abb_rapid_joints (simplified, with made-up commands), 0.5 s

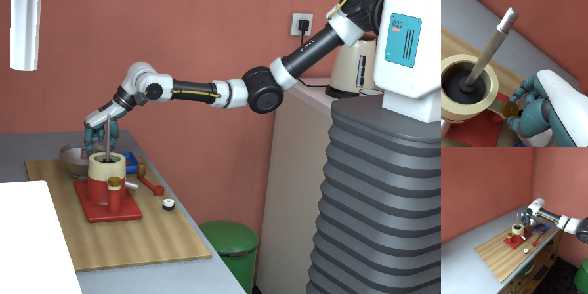R joints 29 29 67 20 -61 9, 564 -499 107, 0 0 -100, 94 -34 0, 10, tips 7 29 123, 18 63 125, 6 45 63, -10 43 56, -22 42 51. Torso joints 412. Base. Camera 1273 969 714, -56 -76 -33, -82 57 8
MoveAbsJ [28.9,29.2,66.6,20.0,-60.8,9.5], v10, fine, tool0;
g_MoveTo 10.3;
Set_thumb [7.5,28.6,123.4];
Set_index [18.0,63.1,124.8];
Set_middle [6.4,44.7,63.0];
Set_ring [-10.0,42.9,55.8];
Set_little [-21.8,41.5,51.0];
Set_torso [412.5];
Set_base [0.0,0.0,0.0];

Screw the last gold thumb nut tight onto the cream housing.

MoveAbsJ [28.9,29.0,66.8,19.7,-61.0,9.6], v10, fine, tool0;
g_MoveTo 0.0;
Set_thumb [21.8,49.5,117.5];
Set_index [18.4,45.4,118.0];
Set_middle [6.4,44.8,63.0];
Set_ring [-10.1,43.2,55.6];
Set_little [-21.4,41.2,51.4];
Set_base [0.0,-0.2,-0.1];
